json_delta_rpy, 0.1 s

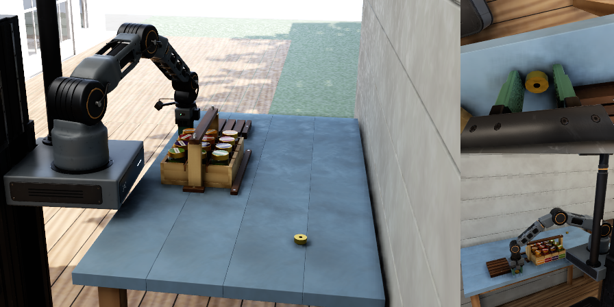R 246 554 814, 0 0 -100, 7 100 0, 43. Base. Camera 562 -1474 1492, -8 94 -34, 100 8 1

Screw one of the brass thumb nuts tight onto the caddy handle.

{"arm": {"grip": 0.22}}
